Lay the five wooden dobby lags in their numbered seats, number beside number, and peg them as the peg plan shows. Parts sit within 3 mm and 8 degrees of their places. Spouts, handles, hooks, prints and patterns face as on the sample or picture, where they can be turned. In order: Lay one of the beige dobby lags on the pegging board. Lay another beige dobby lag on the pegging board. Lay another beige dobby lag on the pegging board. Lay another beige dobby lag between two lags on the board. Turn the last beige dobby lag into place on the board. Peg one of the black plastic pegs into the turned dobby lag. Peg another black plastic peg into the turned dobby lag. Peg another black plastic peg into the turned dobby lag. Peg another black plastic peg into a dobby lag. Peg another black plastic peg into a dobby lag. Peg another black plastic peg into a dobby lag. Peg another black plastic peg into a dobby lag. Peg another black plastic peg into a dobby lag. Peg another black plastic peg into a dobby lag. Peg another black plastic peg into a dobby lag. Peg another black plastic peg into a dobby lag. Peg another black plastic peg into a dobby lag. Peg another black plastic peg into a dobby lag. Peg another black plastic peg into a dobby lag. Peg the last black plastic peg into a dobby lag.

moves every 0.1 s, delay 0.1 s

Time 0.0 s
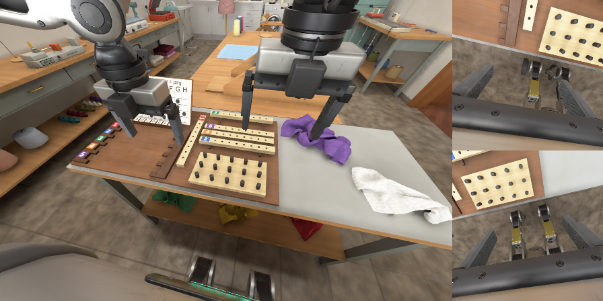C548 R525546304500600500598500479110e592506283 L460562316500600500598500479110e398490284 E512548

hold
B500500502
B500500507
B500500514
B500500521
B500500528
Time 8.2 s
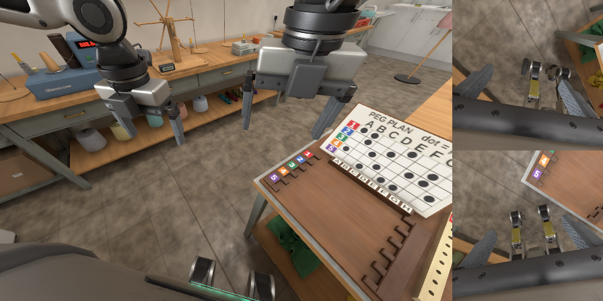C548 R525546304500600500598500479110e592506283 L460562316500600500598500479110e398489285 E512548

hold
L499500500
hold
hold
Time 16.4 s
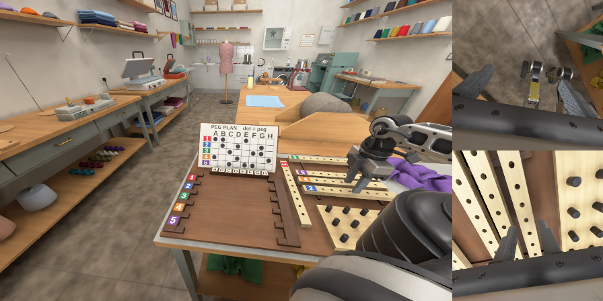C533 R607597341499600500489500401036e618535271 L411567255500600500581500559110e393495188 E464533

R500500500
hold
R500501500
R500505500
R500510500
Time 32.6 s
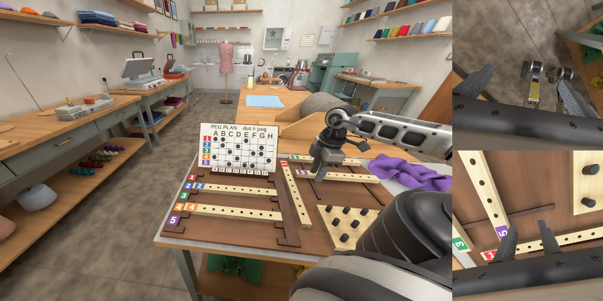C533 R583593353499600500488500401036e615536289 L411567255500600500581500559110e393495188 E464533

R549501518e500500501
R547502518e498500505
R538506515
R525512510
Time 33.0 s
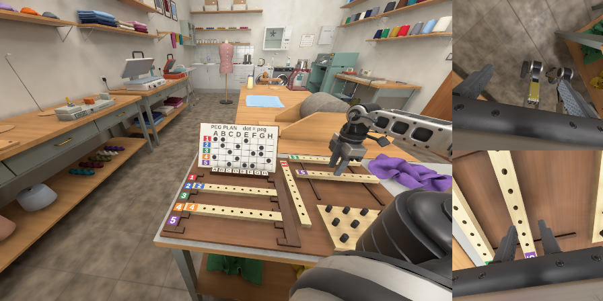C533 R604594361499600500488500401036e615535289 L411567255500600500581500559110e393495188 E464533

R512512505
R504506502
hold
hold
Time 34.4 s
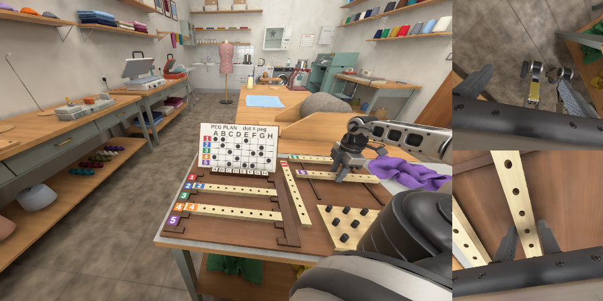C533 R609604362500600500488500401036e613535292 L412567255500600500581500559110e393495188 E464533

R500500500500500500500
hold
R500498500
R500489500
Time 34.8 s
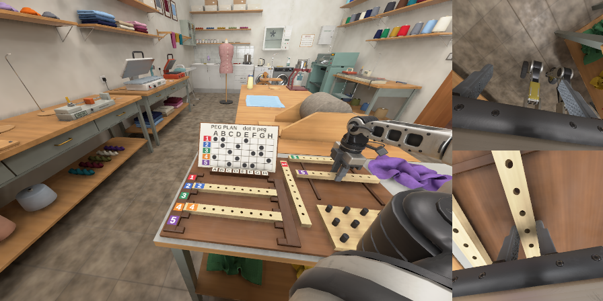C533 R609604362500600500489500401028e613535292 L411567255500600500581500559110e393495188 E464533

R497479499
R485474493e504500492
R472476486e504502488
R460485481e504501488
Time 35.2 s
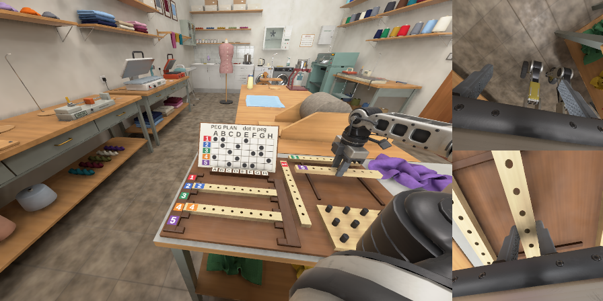C533 R604596360500600500488500401028e614535290 L411567255500600500581500559110e393495188 E464533

R453495477e503500491
R449500476e502500495
R449500476e500500499
R449500476e499500504
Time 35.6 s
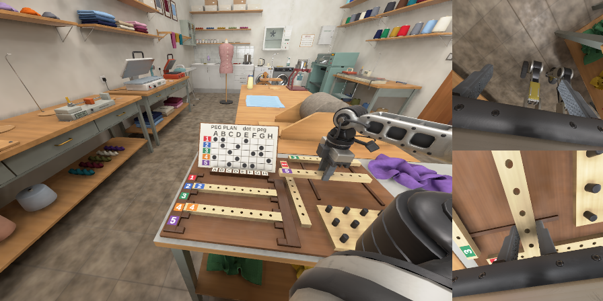C533 R584594351500600500488500401028e616536286 L412568255500600500581500559110e393495188 E464533

R449500475e497500508
R450501475e496500513
R450500476e493500519
R449500476e490501524
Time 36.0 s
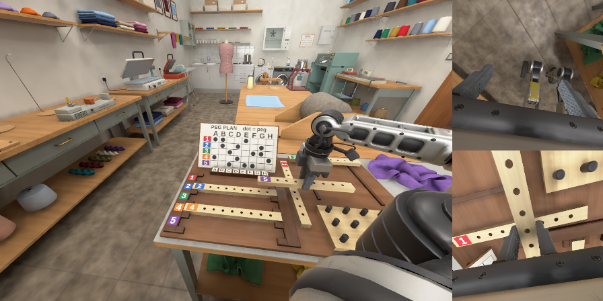C533 R563594340500600500488500401028e614536289 L411568255500600500581500559110e393495188 E464533

R449500476
R450500476
R450500476
R450500476
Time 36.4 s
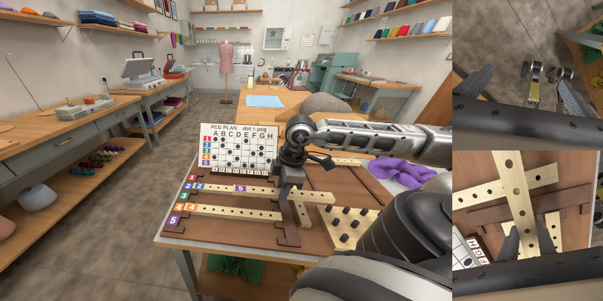C533 R541593330500600500489500401028e609536301 L412567255500600500581500559110e393495188 E464533

R450500476
R450500476
R450500476e450501543
R452504477e447499538
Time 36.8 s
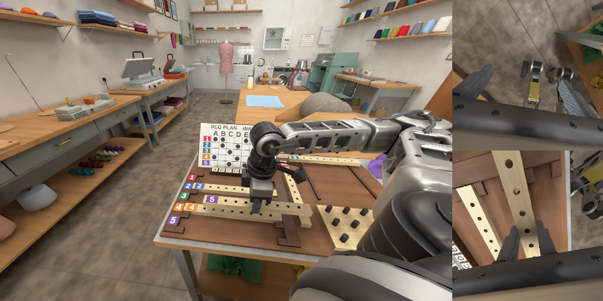C533 R519594320500600500489500401028e594536320 L411567255500600500581500559110e393495188 E464533

R458509480e450502529
R473515487
R488519494
R496514498
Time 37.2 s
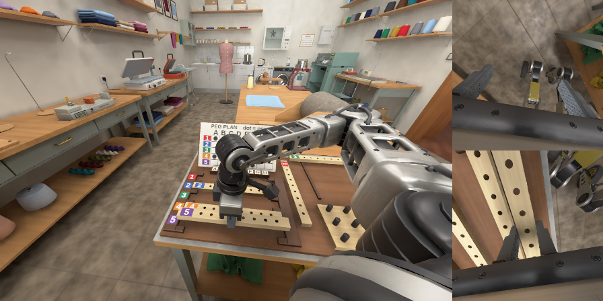C533 R504598312500600500488500401028e574537333 L412567255500600500581500559110e393495188 E464533

hold
hold
hold
R501504501
R501509501
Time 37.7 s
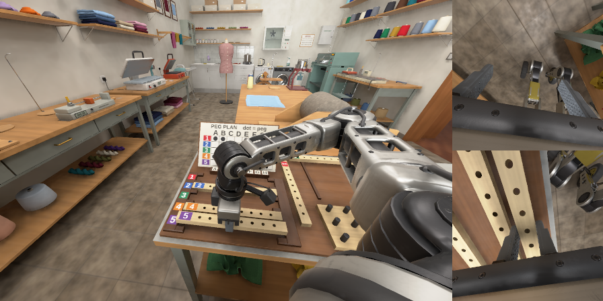C533 R504600312500600500488500401028e572539333 L411567255500600500581500559110e393495188 E464533

R501510501
R500508500
R500507500
R500507500
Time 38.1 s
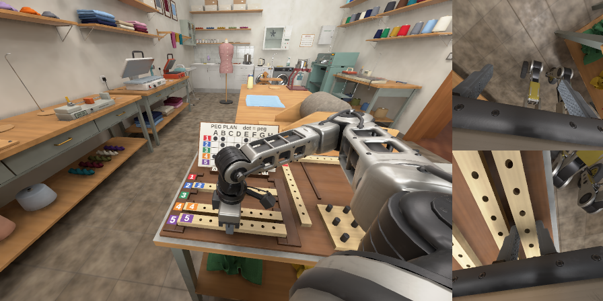C533 R504604312500600500488500401028e572540333 L411567255500600500581500559110e393495188 E464533

hold
hold
hold
R500501500500500500510
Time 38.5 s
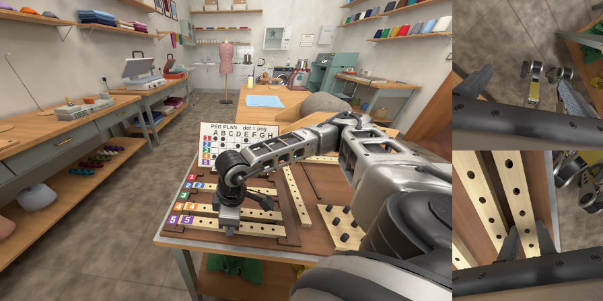C533 R504606312500600500488500401028e572541333 L411567255500600500581500559110e393495188 E464533

R500501500500500500508
hold
hold
R500493500
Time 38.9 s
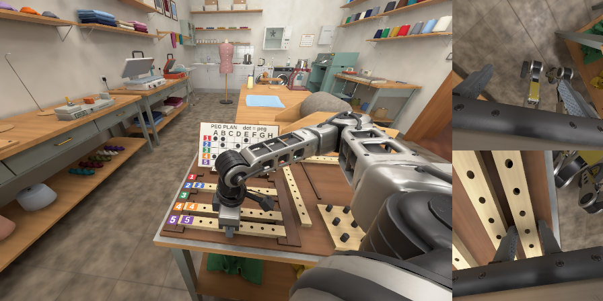C533 R504606313500600500488500401036e572541333 L412567255500600500581500559110e393495188 E464533

R500483500
R506474504
R517469512
R528474521
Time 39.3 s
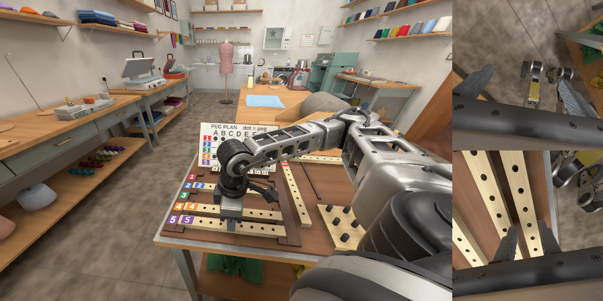C533 R506598314500600500488500401036e574539333 L412567255500600500581500559110e393495188 E464533

R538487527
R544497531
R546500533
R546500533
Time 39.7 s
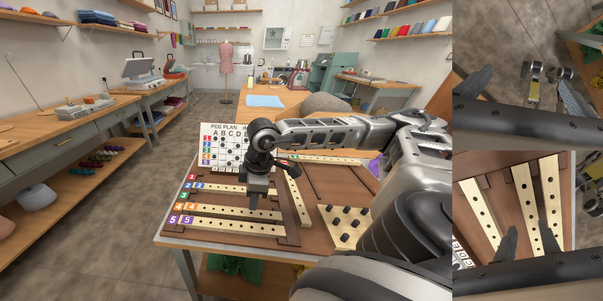C533 R522593326499600500488500401036e592536321 L411567255500600500581500559110e393495188 E464533

R546500533
R546500533
R546500533
R545501533
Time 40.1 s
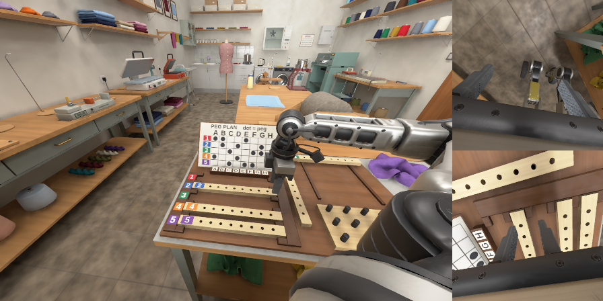C533 R542593340499600500488500401036e605535307 L411567255500600500581500559110e393495188 E464533

R545501533
R545500533
R546499532
R546500532
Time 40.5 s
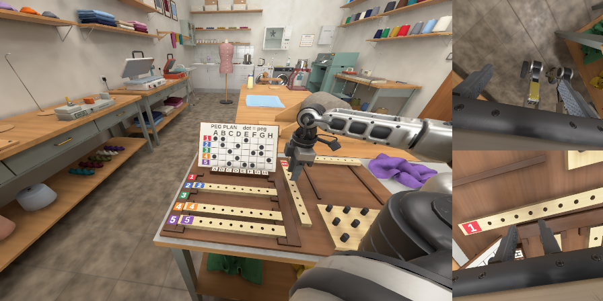C533 R562593354499600500488499401036e609534300 L411567255500600500581500559110e393495188 E464533

R545500533e499503502 Le499500500
R545500533
R545500533
R545501533
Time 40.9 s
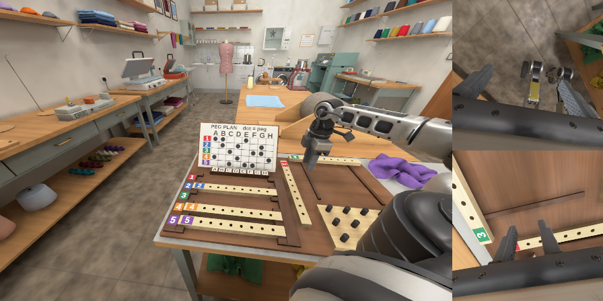C533 R582593368499600499488499401036e609535301 L411567255500600500581500559110e393495188 E464533

R545500533
R543501532
R541502531
R535504527
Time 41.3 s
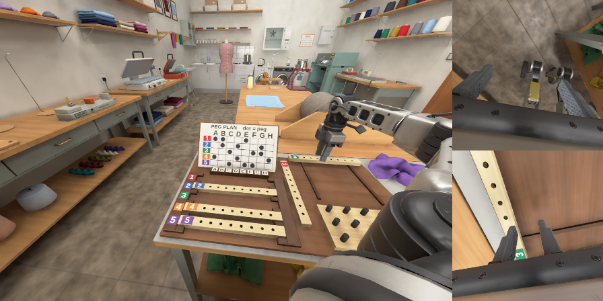C533 R601593382499600499488499401036e604535309 L411567255500600500581500559110e393495188 E464533

R524510519
R513513511
R505508506
hold
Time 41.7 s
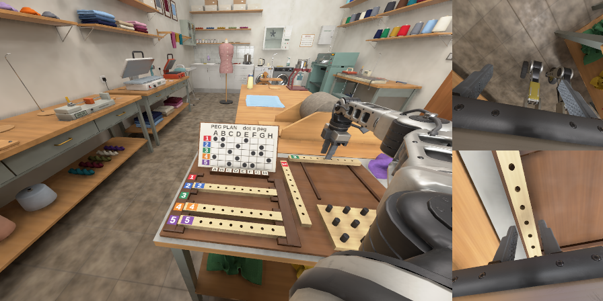C533 R611597388499600499488499401036e596537318 L411567255500600500581500559110e393495188 E464533

hold
R499500500
hold
R499502500
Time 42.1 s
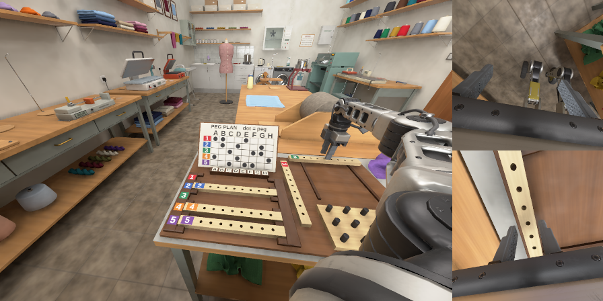C533 R611597389500600500488500401036e595537319 L411567255500600500581500559110e393495188 E464533

R499507499
R499512499
R500516500
R500516500
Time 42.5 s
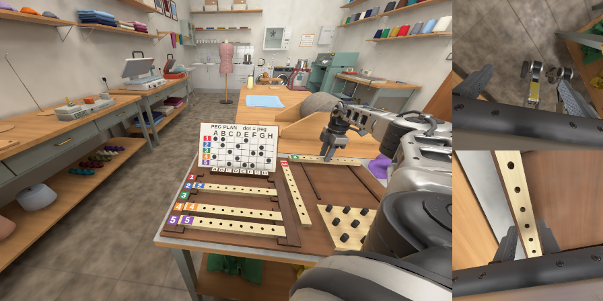C533 R611601389500600500488500401036e595538319 L411567255500600500581500559110e393495188 E464533

R500509500
hold
hold
R499500500500500500464
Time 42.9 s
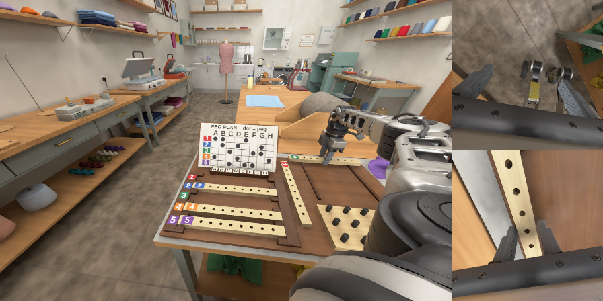C533 R611604389500600500488500401036e595539319 L411567255500600500581500559110e393495188 E464533

hold
hold
hold
R500496500
R500486500
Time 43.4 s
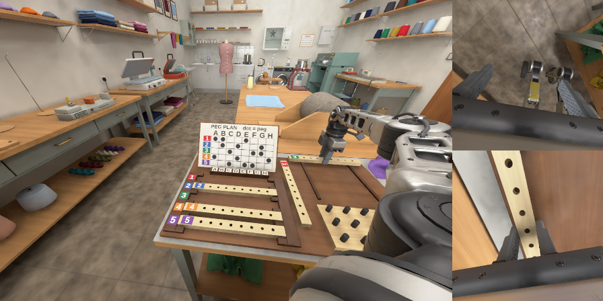C533 R610604389500600500488500401028e595539319 L411567255500600500581500559110e393495188 E464533

R499478495
R494475484
R489477472
R483486461
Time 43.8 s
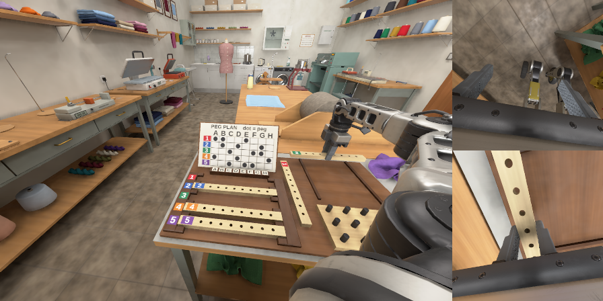C533 R609595384500600500488500401028e599536314 L411567255500600500581500559110e393495188 E464533

R478496455e529499456 Le499500500
R471500454
R465501458
R459501464
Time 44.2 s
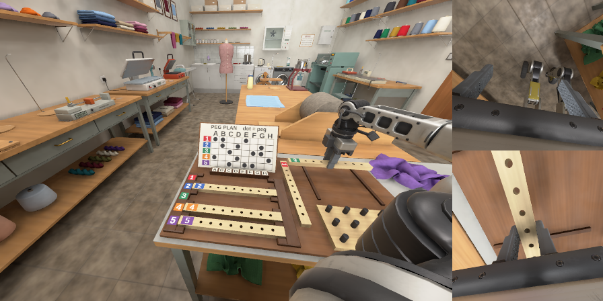C533 R598593366501600501488501401028e611536296 L411567255500600500581500559110e392495188 E464533

R454500470
R450500477e501501499
R448500482e497503510
R446501486e493502516
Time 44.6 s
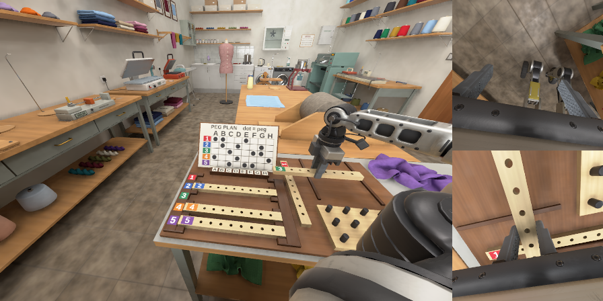C533 R578593354500600500488500401028e614535290 L412567255500600500581500559110e392495188 E464533

R447501486e491500521
R447500486e489501524
R447499486
R447500487
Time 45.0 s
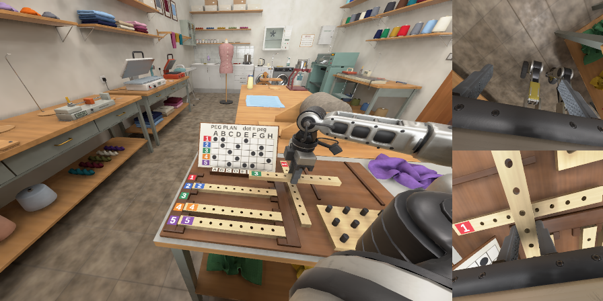C533 R556593348500600500488500401028e610535299 L411567255500600500581500559110e392495188 E464533

R448500487
R448500486
R448500486
R447500487
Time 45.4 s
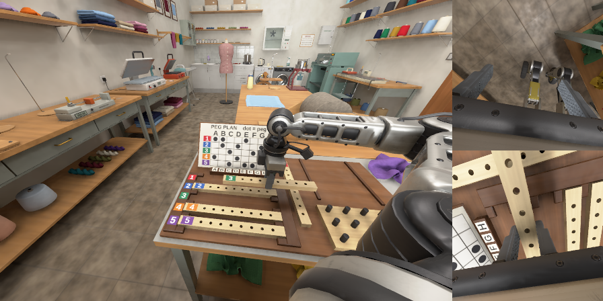C533 R533593342500600500488500401028e601536313 L411567255500600500581500559110e393495188 E464533

R448500487e462500534
R451504487e460499530
R458510489
R474517493
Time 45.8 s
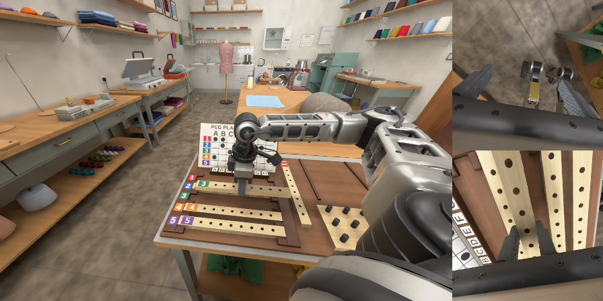C533 R511595336500600500488500401028e585536327 L411567255500600500581500559110e393495188 E464533

R489519497
R498512500
R500504500
R500500500
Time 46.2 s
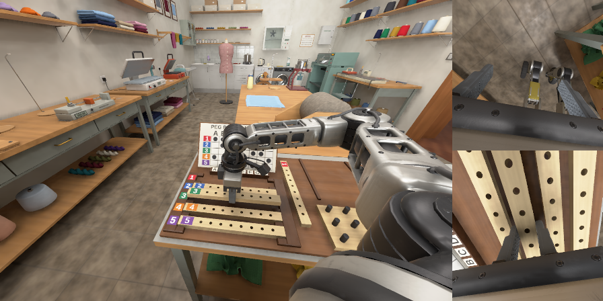C533 R506601335500600500488500401028e578538331 L411567255500600500581500559110e392495188 E464533

hold
R500500500
R500505500
R500509500
R500510500
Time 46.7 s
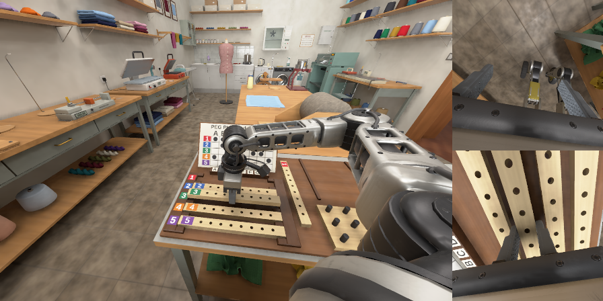C533 R506602335500600500488500401028e578539331 L411567255500600500581500559110e393495188 E464533

R500509500
R500507500
R500506500
hold
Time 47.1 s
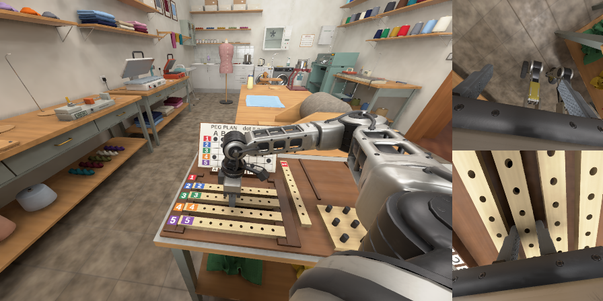C533 R506606335500600500489500401028e578540331 L411567255500600500581500559110e393495188 E464533

hold
R500500500500500500510
R500501500500500500508
hold
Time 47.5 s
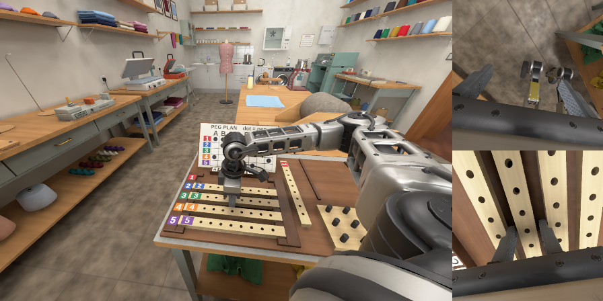C533 R506607335500600500488500401037e577540331 L411567255500600500581500559110e393495188 E464533

R500494500
R500483501
R504474502499505500500
R512470502498513500500
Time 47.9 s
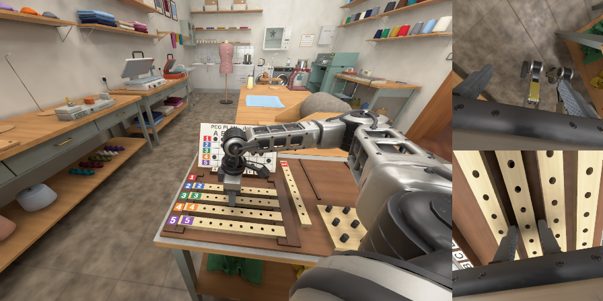C533 R506602335500600500488500401036e578540331 L412567255500600500581500559110e393495188 E464533

R520475504497517500500
R526486506497518501500
R528495507497519501500
R527499507498519501500
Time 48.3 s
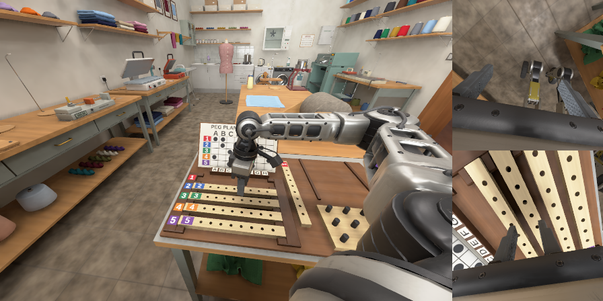C533 R516593337498600496463496407036e586537326 L411567255500600500581500559110e393495188 E464533

R526500507498519501500
R526500506497518501500
R526500506497518501500
R525501507498519502500
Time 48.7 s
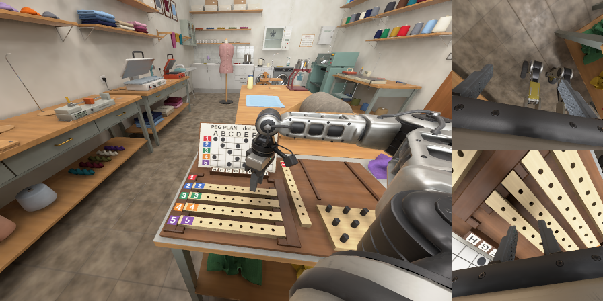C533 R527593340495600493439492421036e596536318 L411567255500600500581500559110e392495188 E464533

R525500507498519502500
R526500507498518502500
R525500507499518502500
R525500507499519502500
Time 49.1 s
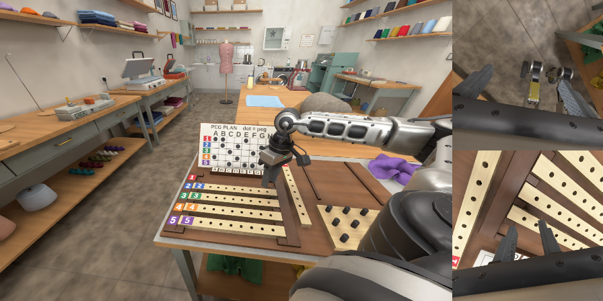C533 R538593343490599493420487441036e603536310 L411567255500600500581500559110e393495188 E464533

R525500507499519502500
R526500508499518502500e512501481
R526500508499518502500e510503481 Le502497500
R525500507499519502500
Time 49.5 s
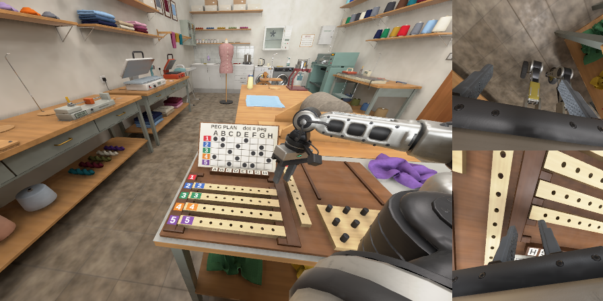C533 R549593346485599495407484466036e609534301 L412567255500600500581500559110e393495188 E464533

R525502507499519503500
R526505508499518503500
R521510507500518502500
R513516504500519502500
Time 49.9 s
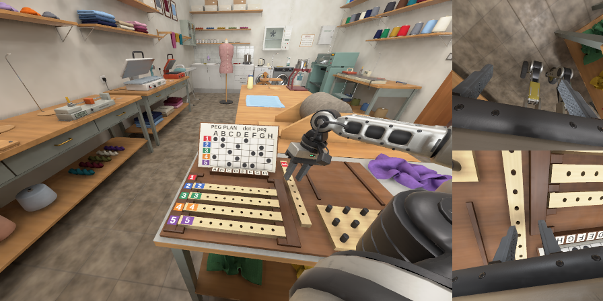C533 R560595350479598498402479493036e613535293 L412567255500600500581500559110e393495188 E464533

R506514502500514502500
hold
hold
hold
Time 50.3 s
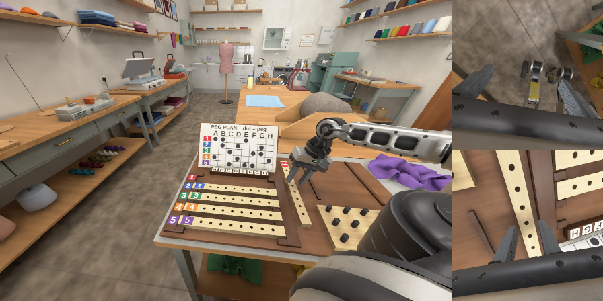C533 R562599350477597502403477509036e614535290 L412567255500600500581500559110e393495188 E464533

hold
hold
R499500501
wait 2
R500501500
R500507499
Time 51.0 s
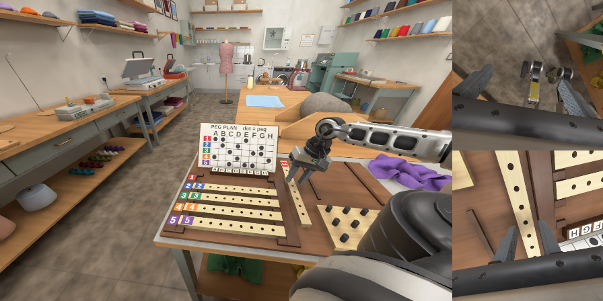C533 R562599351477597502403477509036e614535290 L411567255500600500581500559110e393495188 E464533

R501513499
R501514500
R501511500
R501506500
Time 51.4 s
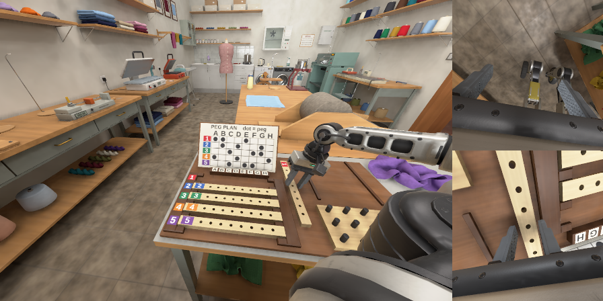C533 R562604350478597502403477509036e614534291 L411567255500600500581500559110e393495188 E464533

R502503500
R502501500500500497500
R502502500500501493500
R501503500499500491500
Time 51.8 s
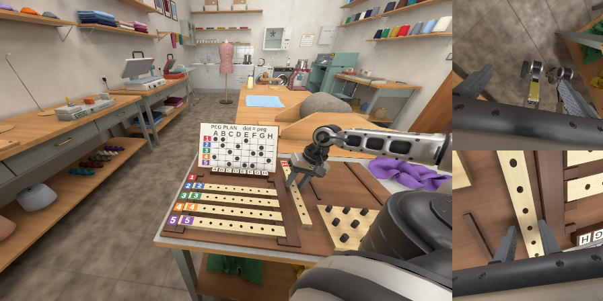C533 R563605351480598502402480509036e614534292 L411567255500600500581500559110e393495188 E464533

R500503500499500490500
R500502499499500489500
R500501499499500489500
R500501500499500493500
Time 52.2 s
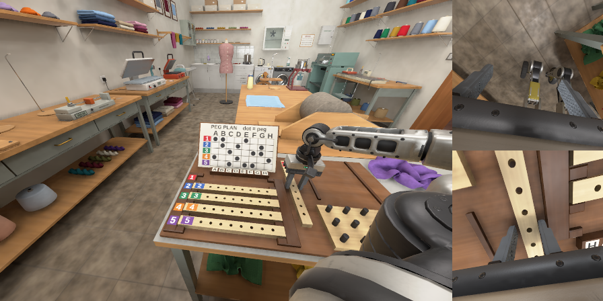C533 R563606350496600501401496509036e612534296 L411567255500600500581500559110e393495188 E464533

hold
hold
R500500500500500500464
hold
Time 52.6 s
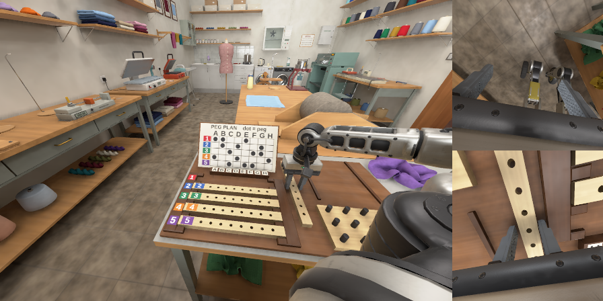C533 R563606350500600500400500509036e610534299 L411567255500600500581500559110e393494188 E464533

hold
hold
R500498500
R500490500
R500479499500499500500
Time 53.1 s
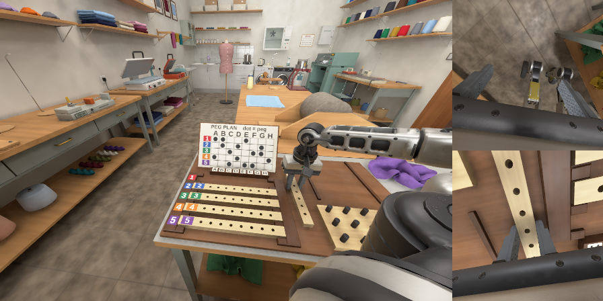C533 R563606350500600500400500509028e610534299 L411567255500600500581500559110e393495188 E464533

R504471492500492500500e506502489
R509469484500485500500e509503480
R514479474500482500500
R515492467500481500500
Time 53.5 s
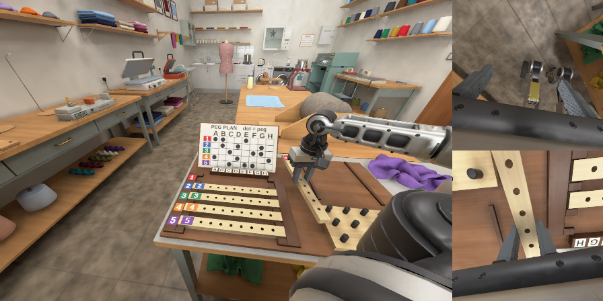C533 R566594346500600500400500494028e613535293 L411568255500600500581500559110e393495188 E464533

R506499466500481500500
R493500471499482500500
R477500488499482500500
R466500505500481500500
